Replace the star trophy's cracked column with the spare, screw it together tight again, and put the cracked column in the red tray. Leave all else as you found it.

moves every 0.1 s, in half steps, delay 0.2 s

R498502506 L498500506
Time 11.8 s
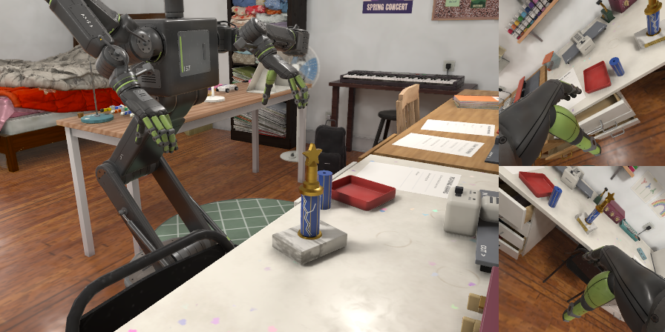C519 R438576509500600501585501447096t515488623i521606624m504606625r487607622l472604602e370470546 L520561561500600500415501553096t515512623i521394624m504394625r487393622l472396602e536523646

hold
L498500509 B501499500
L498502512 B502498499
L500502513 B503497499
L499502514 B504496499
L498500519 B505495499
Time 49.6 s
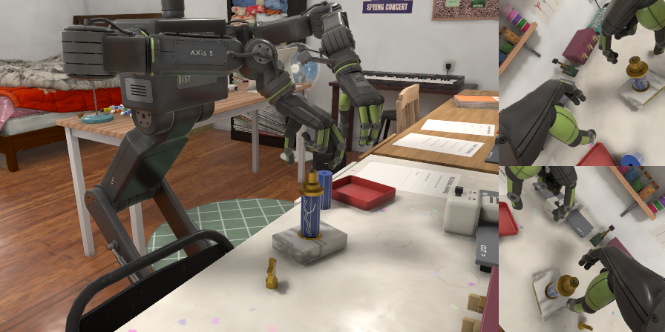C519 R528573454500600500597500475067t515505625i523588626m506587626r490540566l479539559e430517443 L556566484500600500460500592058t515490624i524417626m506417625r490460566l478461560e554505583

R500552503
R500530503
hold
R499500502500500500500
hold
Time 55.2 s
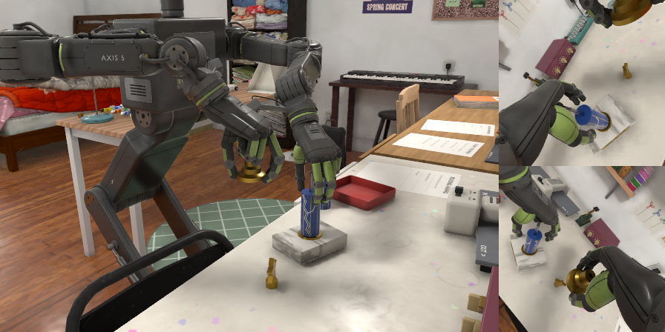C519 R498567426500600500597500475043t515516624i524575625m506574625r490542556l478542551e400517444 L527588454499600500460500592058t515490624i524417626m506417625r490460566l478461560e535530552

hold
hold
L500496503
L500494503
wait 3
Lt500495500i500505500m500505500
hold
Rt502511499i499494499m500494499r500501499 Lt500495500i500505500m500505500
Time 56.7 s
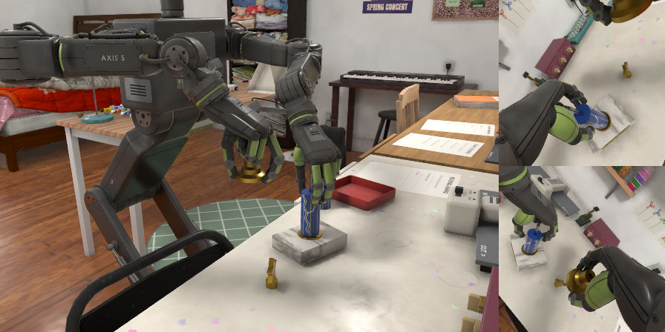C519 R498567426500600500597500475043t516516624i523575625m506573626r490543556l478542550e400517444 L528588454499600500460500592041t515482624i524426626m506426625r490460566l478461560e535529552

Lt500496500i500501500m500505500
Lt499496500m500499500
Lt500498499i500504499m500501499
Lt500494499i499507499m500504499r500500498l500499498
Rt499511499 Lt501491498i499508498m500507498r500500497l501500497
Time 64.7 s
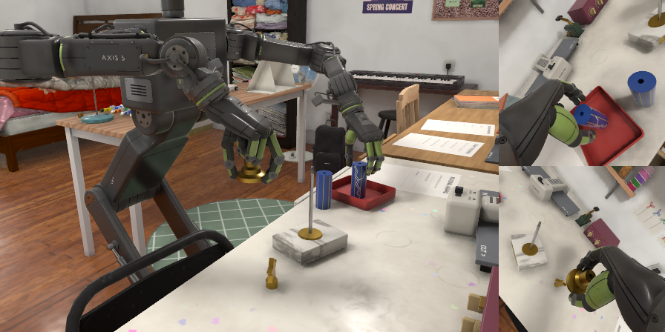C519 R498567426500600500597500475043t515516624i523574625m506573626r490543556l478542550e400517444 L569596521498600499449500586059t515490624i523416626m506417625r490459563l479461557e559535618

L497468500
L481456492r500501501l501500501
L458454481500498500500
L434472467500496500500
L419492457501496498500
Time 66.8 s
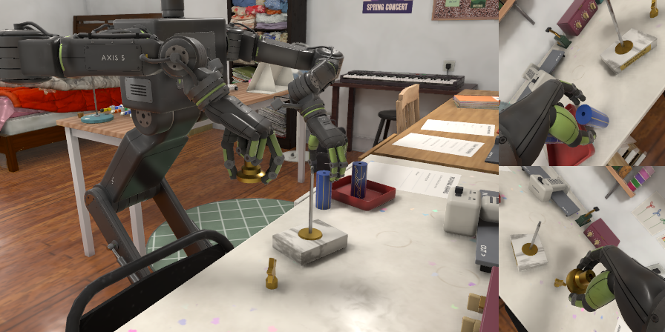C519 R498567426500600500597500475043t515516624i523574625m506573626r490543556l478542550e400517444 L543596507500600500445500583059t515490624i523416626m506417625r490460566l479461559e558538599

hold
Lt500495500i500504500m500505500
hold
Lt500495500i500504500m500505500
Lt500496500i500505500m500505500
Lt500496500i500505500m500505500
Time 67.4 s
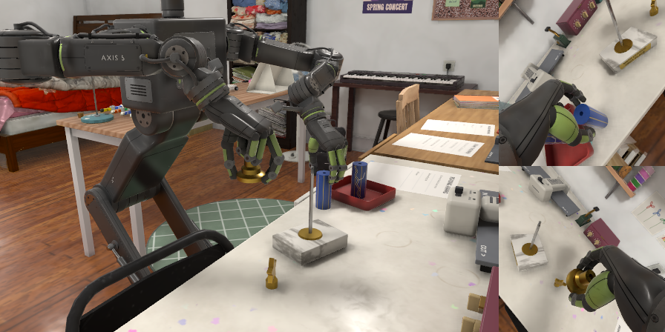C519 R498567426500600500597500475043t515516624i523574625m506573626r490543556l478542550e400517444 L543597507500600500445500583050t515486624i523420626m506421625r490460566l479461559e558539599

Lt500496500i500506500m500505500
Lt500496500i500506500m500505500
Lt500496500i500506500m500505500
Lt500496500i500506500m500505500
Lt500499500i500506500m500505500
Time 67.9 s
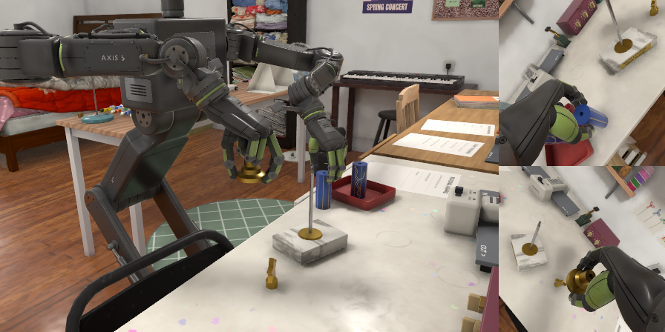C519 R498567426500600500597500475043t515516624i523574625m506573626r490543556l478542550e400517444 L543597507500600500445500583036t515480624i523429626m506429625r490460566l479461559e558538599

Lt500498500i500502500m500501500
Lt500492499i500503499m500501499r500500499l500500499
Lt501487497i500504498m500503498r500500497l500500497
Lt501487497i499505498m500504498
L500496503t501487497i499508498m500506498r500500497l501500497
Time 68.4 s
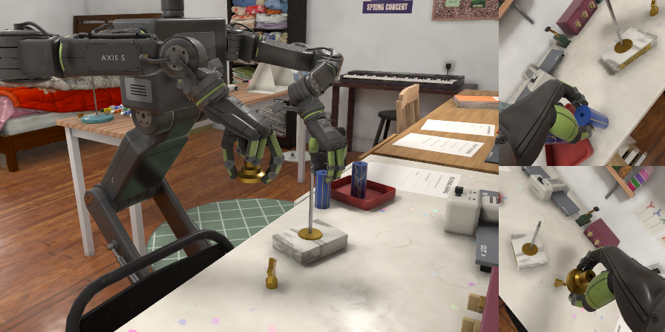C519 R498567426500600500597500475043t515516624i523574625m506573626r490543556l478542550e400517444 L543597507500600500445500583033t515479624i524431626m506431625r490460564l479461558e558538599

L500480503t501489498r500500497
L500460500l501499498
L497432495500502500500r500500497l500500498
L495408488500504500500
L492394481500504500500t501488498r500499497l500500498
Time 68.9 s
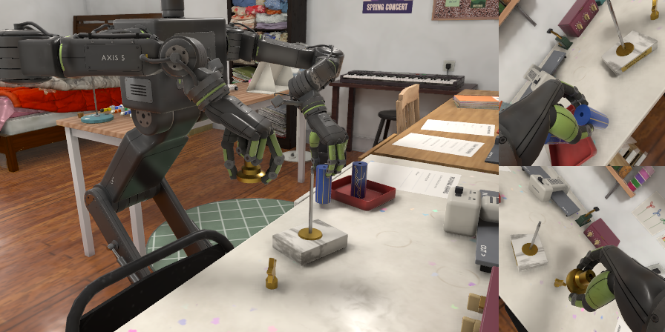C519 R498567426500600500597500475043t515516624i523574625m506573626r490543556l478542550e400517444 L543589506500600500445500584032t515478624i524432625m507431625r490460560l479460554e558534599

L492390478500506500500
L493390476500506500500
L492392472500506500500i499507499r499499499l500499499
L486402457500506500500
L480414439499508502500
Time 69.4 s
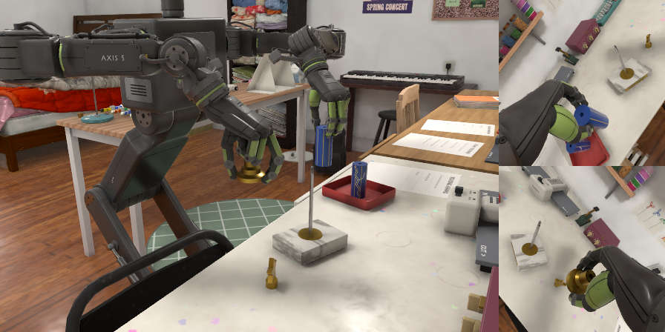C519 R498567426500600500597500475043t515516624i523574625m506573626r490543556l478542550e400517444 L541560499500600500449500586032t515479624i524432626m507431625r490459557l479460552e558519592

L475438420499508502500r500499499l500499499
L471462406500506500500
L470482398498506499500
L470496398498506499500
L471504403498506499500
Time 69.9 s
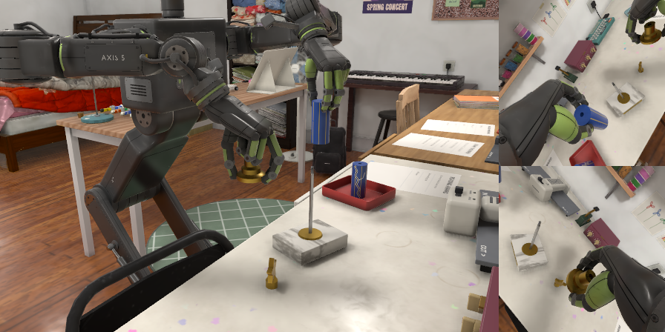C519 R498567426500600500597500475043t515516624i523574625m506573626r490543556l478542550e400517444 L534546477499600501455499590032t515479624i524432626m507431625r490458556l478458551e549511571

L471506409498506499500e432486419
L479504431e443488440
L488502454496504499500e460498460
L495502481
L500500497
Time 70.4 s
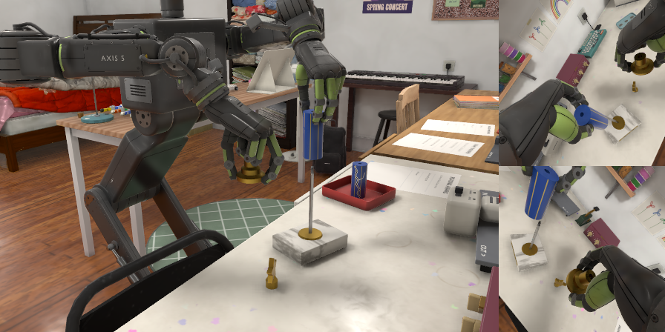C519 R498567426500600500597500475043t515516624i523574625m506573626r490543556l478542550e400517444 L528548455500600501460499592032t515479624i524432626m507431625r490458556l478458551e535509553

hold
hold
L500504500499500502500
L503510497499500504500
L503510500t502487498r500499500
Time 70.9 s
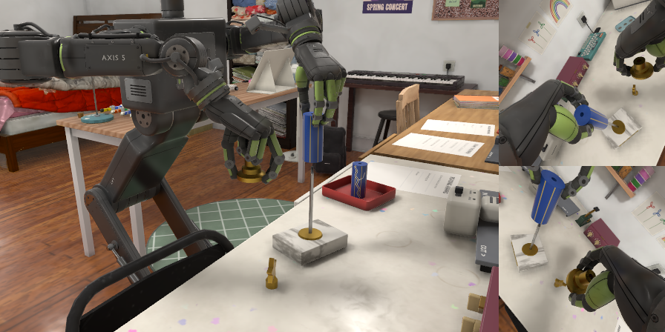C519 R498567426500600500597500475043t515516624i523574625m506573626r490543556l478542550e400517444 L528548454499600500460500592032t515479624i524432626m507431625r490458556l478458551e534509552

L500508503
L499508504
L499508504
L500508503
L500506503
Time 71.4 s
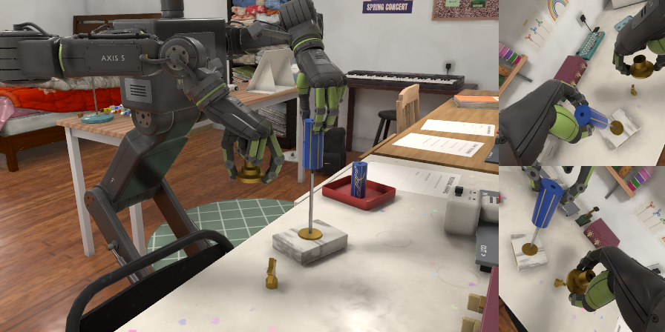C519 R498567426500600500597500475043t515516624i523574625m506573626r490543556l478542550e400517444 L528551453498600499460500592032t516478625i524432626m507431625r490457556l478458551e534511552

L499502504
L499500504
hold
hold
L499514504
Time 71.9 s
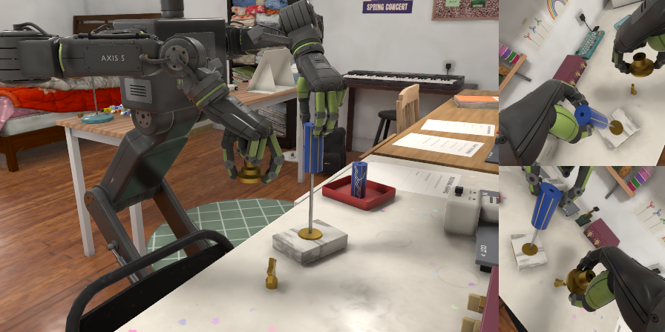C519 R498567426500600500597500475043t515516624i523574625m506573626r490543556l478542550e400517444 L528553453498600499460500592032t516478625i524432626m507431625r490457556l478458551e535512552

L499534504
L500560503
L500580503
L499590504
L499588504
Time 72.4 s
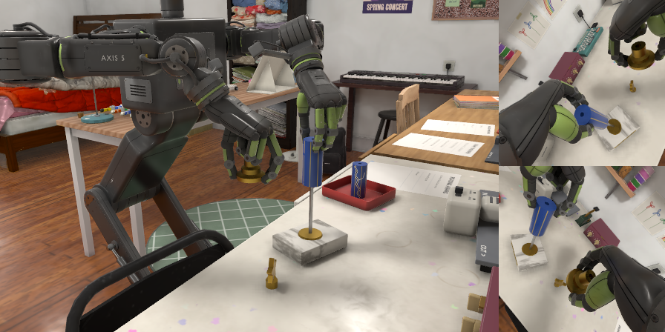C519 R498567426500600500597500475043t515516624i523574625m506573626r490543556l478542550e400517444 L528565453498600500460500592032t516478625i524432626m507431625r490457556l478458551e535518552

L499582504
L499572504
L499552504
L500532503
L500514503
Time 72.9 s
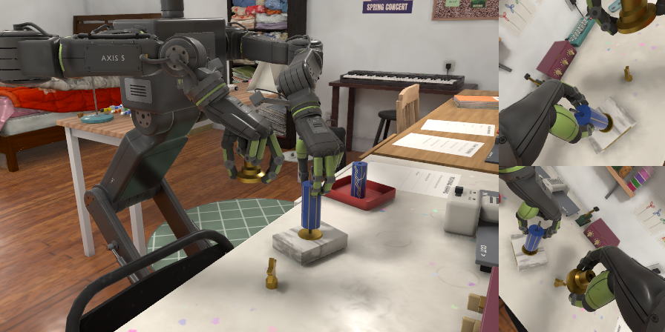C519 R498567426500600500597500475043t515516624i523574625m506573626r490543556l478542550e400517444 L528586454498600500460499592032t516478625i524432626m507431625r490457556l478458551e535529552

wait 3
Lt500494499i499504499m500502500
Lt499500500i500501500m500501500
Lt500502500i500498500m500498500
Lt500504500i500496500m500496500
Lt500510500i500487500m500489500r500501502l500501501
Lt500511500i500485499m500487500r500502504l501503503
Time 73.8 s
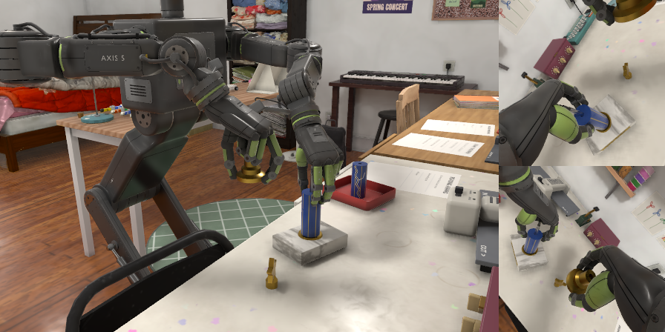C519 R498567426500600500597500475043t515516624i523574625m506573626r490543556l478542550e400517444 L528588454498600499460500592037t516481625i524429626m507429625r490457556l478458551e535530552

Lt499506500i500490499r500501503l501502505
Lm500496500r500501506
Li499500500r500501505l500500502
Lr500501505l500499503
L500490503i500501500r500500502
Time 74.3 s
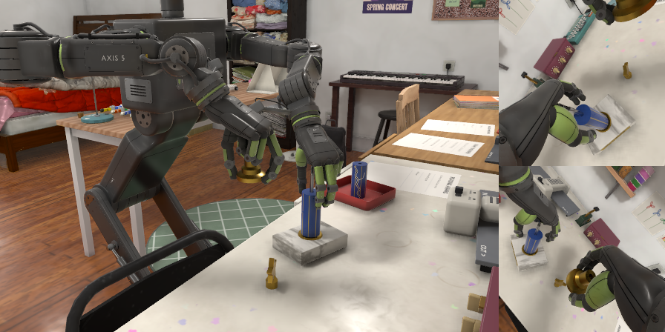C519 R498567426500600500597500475043t515516624i523574625m506573626r490543556l478542550e400517444 L528588454498600499460500592059t515490625i524416625m507417625r490460563l479461556e535530552

L500478503r500500502l500500502
L512466510l500500501
L534460518
L557468528497500503500l501500501
L574484540489498507500
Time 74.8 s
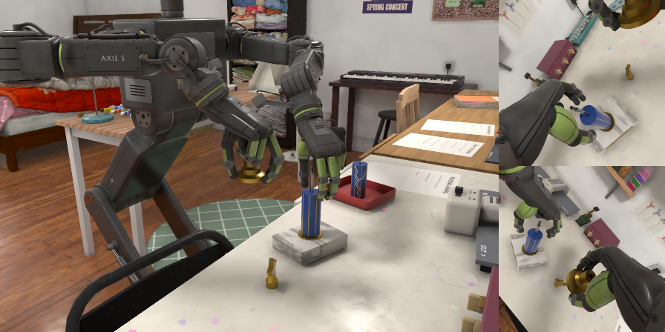C519 R498567426500600500597500475043t515516624i523574625m506573626r490543556l478542550e400517444 L532582455498600499460500592058t515490625i524417625m507417625r490460566l478460559e537527554

R503498505 L562512548483496512500
R508498512 L525544552479496513500e544554572
R516498521 L485566550475496515500
R524498527 L462572544472496516500
R532498534 L454570537473496514500
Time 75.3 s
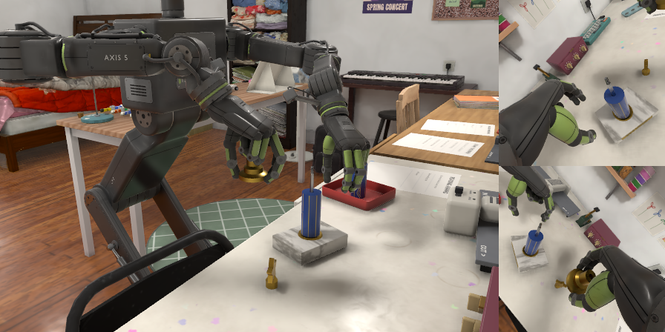C519 R500567428500600500597500475043t515516624i523574625m506573626r490543556l478542550e401517444 L542589466488598483457510590058t515490625i524417625m507417625r490460566l479460559e549536572

R540498540 L455568533475496515500
R546500545 L466560526475496515500
R547500546 L479546516480498512500
R547498546 L489532507486498507500
R546498545e550490499 L494520501
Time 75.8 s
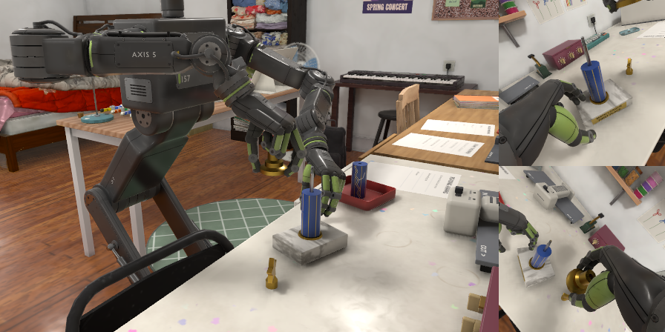C519 R511568438500600500597500475043t515516624i523574625m506573626r490543556l478542550e411516442 L531605472476589461452524584058t515490625i524417625m507417625r490460566l479460559e548557586

R546500545e548490501 L496512499499500502500
R546498545e550496502 L497510500
R543498543e549498504 L499508502
R536498538e540494505 L497508503
R528500528 Lm499500501
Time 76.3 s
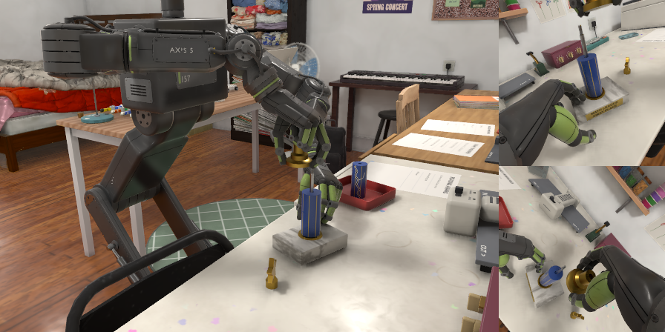C519 R523568449500600500597500475043t515516624i523574625m506573626r490543556l478542550e424515443 L531608472475587458451526583058t515490625i524417625m507417625r490460566l479460559e546560587

R522498521
R513498513
hold
hold
Lm499499502
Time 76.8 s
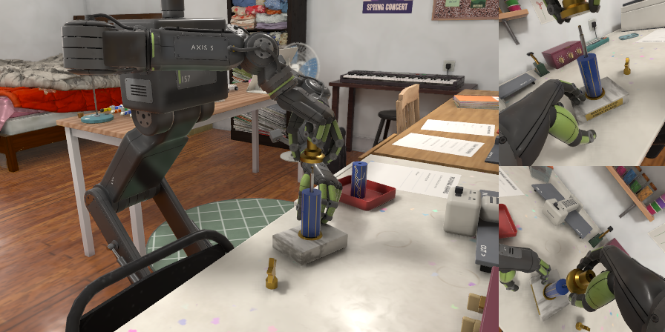C519 R528568454500600500597500475043t515516624i523574625m506573626r490543556l478542550e430514443 L531608472476587457451527583058t515490625i524417625m506417625r490460566l479460559e546561587

hold
hold
hold
R500500500
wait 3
R499504502497500500500
R500510503493500502500
R500512503 Lm500498501
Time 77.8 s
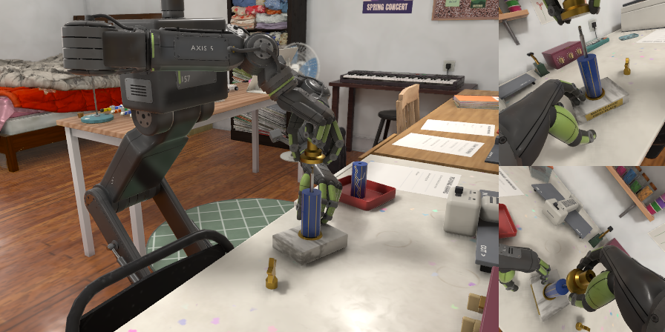C519 R528568453500600500597500475043t515516624i523574625m506573626r490543556l478542550e430514443 L531608472476587457451527583058t515490625i524417625m506417625r490460566l479460559e546561587

R500512503
R499510502
R499510502
R499508502
R499510502
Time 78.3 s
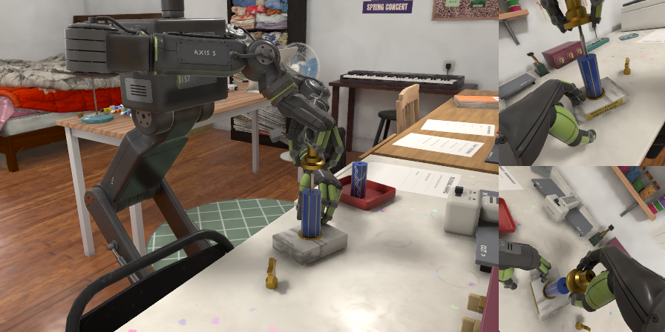C519 R528572454499600497597500475043t515516624i523574625m506573626r490543556l478542550e431516443 L531608472476587457451527583058t515490625i524417625m506417625r490460566l479460559e546561587

R499510502
R499510502
R499508502
R500508503
R502512501
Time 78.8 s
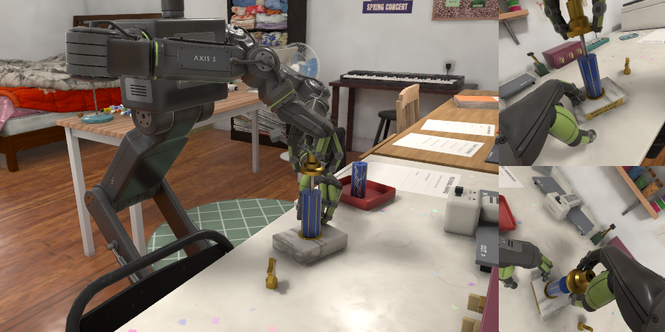C519 R528575454499600497597500475043t515516624i523574625m506573626r490543556l478542550e431517443 L531608472476587457451527583058t515490625i524417625m506417625r490460566l479460559e546561587

R502518501
R499528502
R499536502
R500534500
R502524501
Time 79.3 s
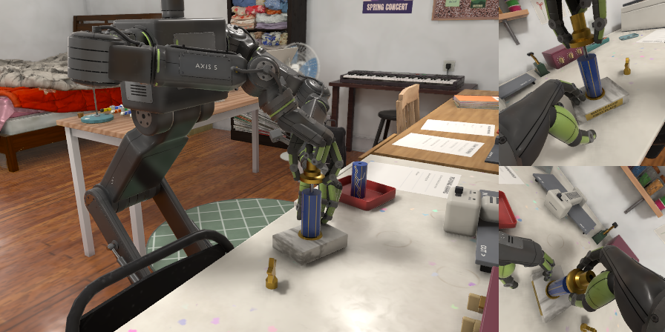C519 R528581454499600497597500475043t515516624i523574625m506573626r490543556l478542550e432520443 L531608472476587457451527583058t515490625i524417625m506417625r490460566l479460559e546561587

R499512502 Lm500498502
R499502502
hold
Lm499497501
Rt501509499i500496500m500496500
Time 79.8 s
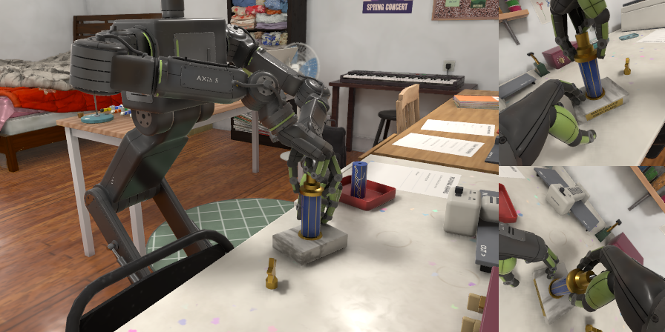C519 R529586454499600497597500475043t515516624i524575625m506574626r490543556l478542550e432522443 L531608472476587457451527583058t515490625i524417625m506417625r490460566l479460559e546561587

Rt500503500i500499500m500499500
Rt500499500i500501500m500501500
Rt500497500i500503500m500503500
Rt500495500i500505500m500505500
Rt500490500i500510500m500513499r500499504l500498504
Rt500494500m500510499l500499503
Rr500498506l501498505
Rr500499503l501499502
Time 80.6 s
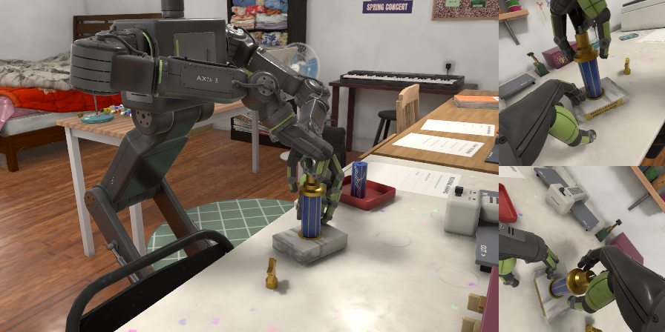C519 R528586454499600497597500475063t515507624i524585625m506585625r490542559l478541553e432522444 L530608472476587457451527583058t515490625i524417625m506417625r490460566l479460559e546561587

Rl500500502
R499496502r500500502l500500502 Lm500497501
R499484502
R498468499r500500502e497480500
R492448488r500500502l500500502
R480438474r500500502
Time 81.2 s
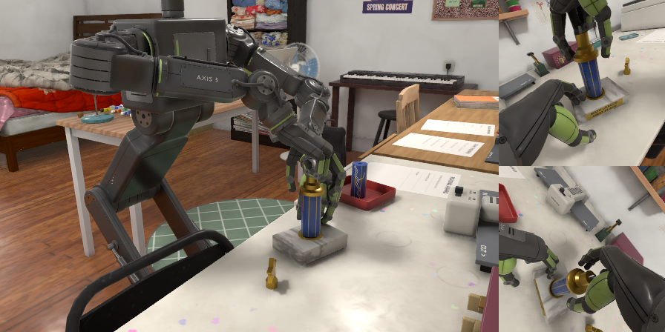C519 R528584454499600497597500475065t515507624i524586625m506587625r490541563l478540557e432520443 L531608472476587457451527583058t515490625i524417625m506416625r490460566l479460559e545561587

R464454450r500500502
R452474429l501500501
R445490419
R445498419501500498500 Lm499498501
R447514420503500500500l500499500e453506500
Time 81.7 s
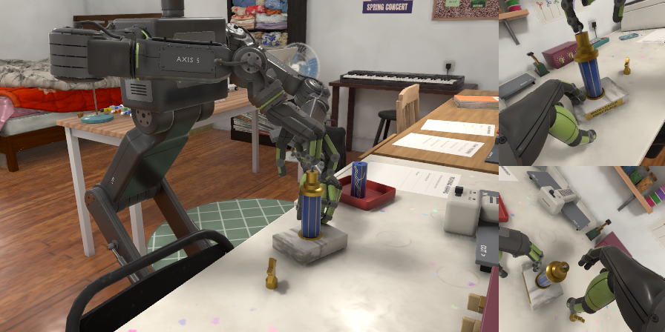C519 R520573441499600497597500475065t515507624i524586625m506587625r490541566l479540559e420517442 L531608472476587457451527583058t515490625i524417625m507416625r490460566l479460559e545561587

R452530427
R462554443
R473576460501500498500
R485586477
R493580489
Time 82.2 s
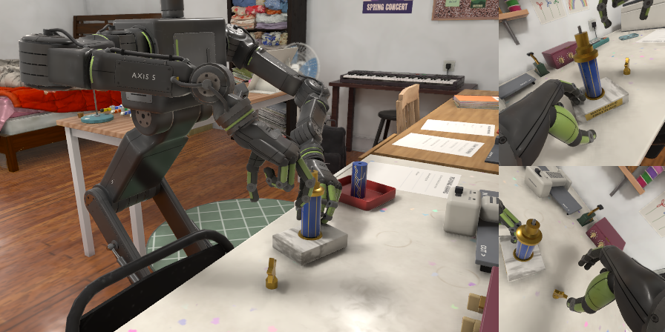C519 R508582422499600499597501475065t515507624i524586625m506587625r490541566l479539560e411522442 L530608472476587457451527583059t515490625i524417625m506416625r490460566l479460559e545561587

R498560499500500500500
R500540503
R500518503
R499504502500500500500e503496500
Lm500499502
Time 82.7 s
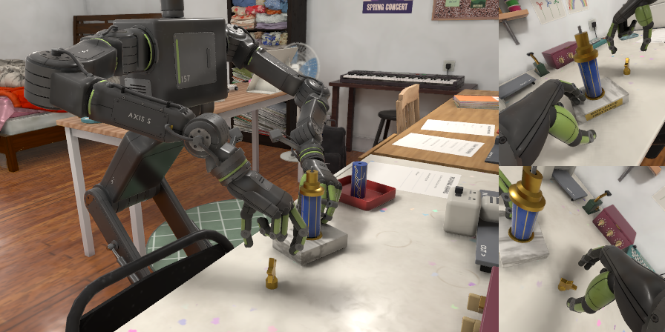C519 R506599420500600500597500475065t515507624i524586625m506587625r490541566l479539559e413528442 L530608472476587457451527583058t515490625i524417625m506416625r490460566l479460559e546561587

hold
R500500503t500506500i500494500m500494500
R500508503t500512500i500488500m500488500
R500518503t500512500i500488500m500488500
R500532503t500510500i500495500m500495500 Lm499498501
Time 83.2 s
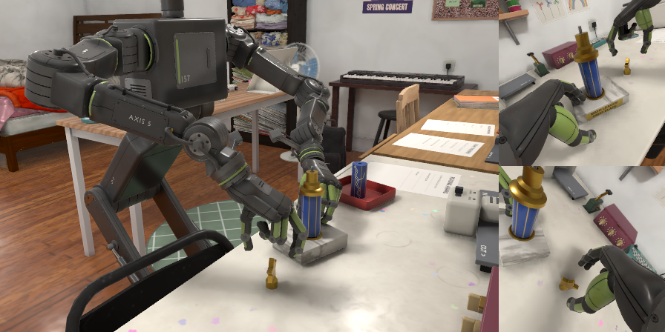C519 R506600420500600500597500475058t515510624i524583625m506583625r490541566l479539559e413527442 L531608472476587457451527583058t515490625i524417625m507417626r490460566l479460559e546561587

R500540503t500503500i500496500m500496500
R502536501t500502500m500497500
R502526501t500501500i500497500
Ri500499500
R500502503 Lm499498500
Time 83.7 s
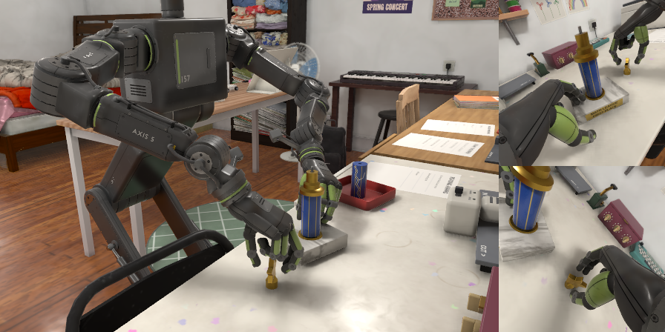C519 R506609420500600500597500475037t515521624i524572625m506572625r490541566l479539559e415531443 L530608472476587457451527583058t515490625i524417625m506417626r490460566l479460559e546561587

hold
hold
Lm500499501
hold
R500496503
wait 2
Lm499499502
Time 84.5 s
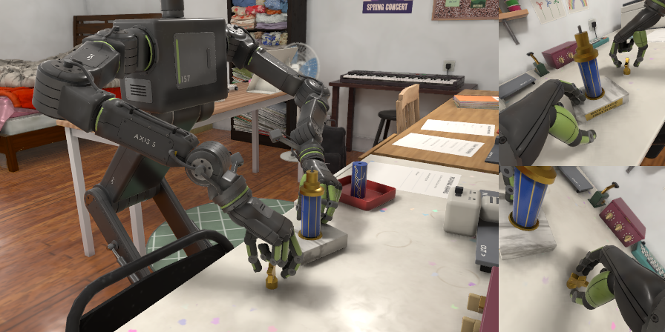C519 R506610420500600500597500475035t515521624i524571625m506572625r490541566l479539559e416531443 L530608472476587457451527583058t515490625i524417625m506416625r490460566l479460559e546561587

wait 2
Rt500505500i500495500m500495500
Lm500499501
Rt500505500i500495500m500495500
Rt500505500i500495500m500495500
Rt500505500i500495500m500495500
Rt500505500i500494500m500495500
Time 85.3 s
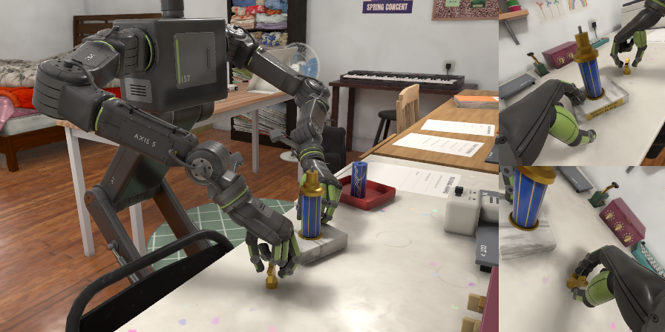C519 R506610420500600500597500475023t515527625i524565626m506566625r490541566l479539559e416531443 L531608472476587457451527583058t515490625i524417625m506417625r490460566l479460559e546561587

Rt500504500i500494500m500495500
Rt499505500i500494500m500495500
Rt499505500i500494500m500495500
Rt500505500i500494500m500495500
Rt500501500i500498500m500497500
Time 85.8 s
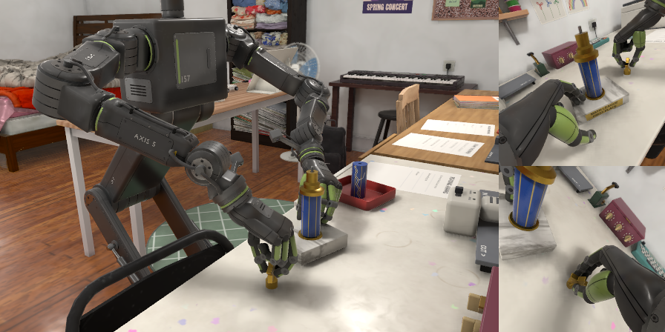C519 R506610420500600500597500475008t515534625i524556626m506558625r490541566l479539559e416531443 L531608472476587457451527583058t515490625i524417625m506417625r490460566l479460559e546561587

Rt501506498i499497499m500498499 Lm499499501
Rt501511497i499496498m500497498r500500497l500501498
Rt502514495i498494497m499496497l501500497
R500492503r500500497l501501497
R500484503i498493498m499494498r500500497l501501497
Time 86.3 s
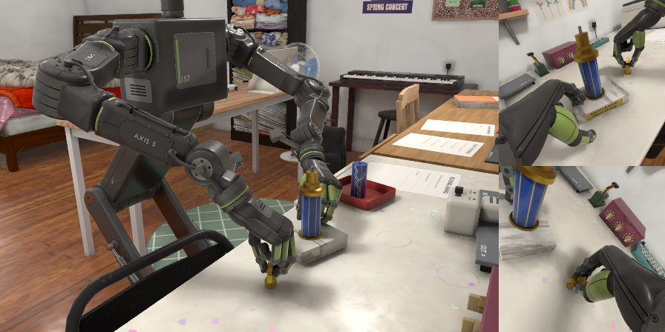C519 R506610420500600500597500475005t515536625i524555626m507557625r490541564l479539558e416531443 L530608472476587457451527583058t515490625i524417625m506417625r490460566l479460559e546561587

R500468500m500493498r500500497
R500454500i499491497r500500497l500500498
R500440503500494500500t501512497m500494497r500500497l500500498
R499430504500486500500e488474498
R500422503500476500500t501513496i498494497r500501497l500501498e490476500
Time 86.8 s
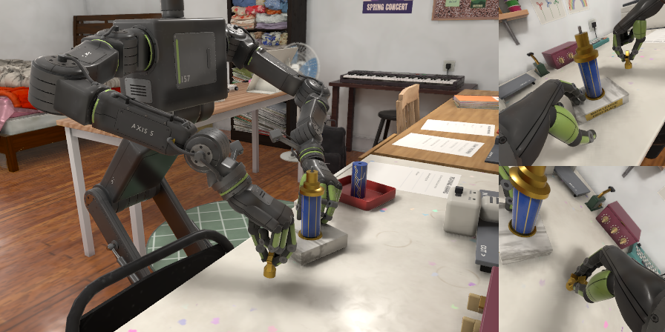C519 R506601420500600500597500477005t515535624i524554626m506556626r490540559l479540554e413528442 L530608472476587457451527583058t515490625i524417625m506417625r490460566l479460559e546561587

R499420502500470500500e496482499
R499422502500466500500e501480498
R500420503500464500500i499493498r499501499l500501499
R502420507500464500500
R505422512500464500500
